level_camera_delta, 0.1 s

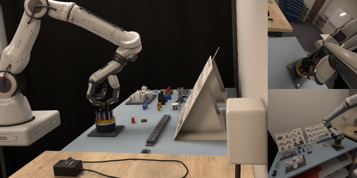R -155 311 1303, -4 100 -1, -97 -5 -23, 5, tips 25 48 155, 25 85 157, 9 62 105, -14 57 94, -30 56 84. Base. Camera 424, -2 19 98, 100 9 0

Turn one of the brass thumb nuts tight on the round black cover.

R505501518500500500498t501501500i500500500m500501500r500500500l500500500 B500499499
